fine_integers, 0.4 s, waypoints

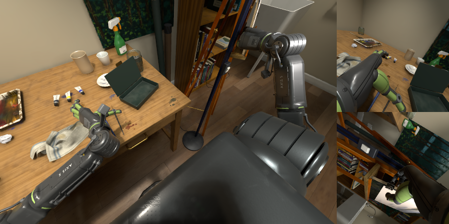R 348 -704 254, 40 -88 -26, 88 44 -15, 25, tips 15 19 124, 15 75 125, 6 44 74, -10 40 66, -21 39 60. L 521 -21 119, 71 -53 -47, -67 -71 -21, 96, tips 15 36 106, 21 -130 107, 4 -131 108, -13 -131 104, -30 -124 85. Camera 79 -46 542, 47 -35 -81, -60 -80 0
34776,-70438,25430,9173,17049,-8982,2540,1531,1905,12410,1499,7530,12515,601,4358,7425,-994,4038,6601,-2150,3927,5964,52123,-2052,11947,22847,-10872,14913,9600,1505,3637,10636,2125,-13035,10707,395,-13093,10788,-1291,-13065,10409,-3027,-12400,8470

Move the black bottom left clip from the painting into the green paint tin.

35295,-70067,25432,9094,17082,-8919,1303,1514,2457,12405,1526,6894,12521,580,4353,7410,-995,4065,6602,-2093,3820,5953,52130,-2055,11947,22844,-10873,14907,9600,1441,3651,10636,2118,-13032,10711,382,-13149,10723,-1284,-13067,10403,-3036,-12482,8401
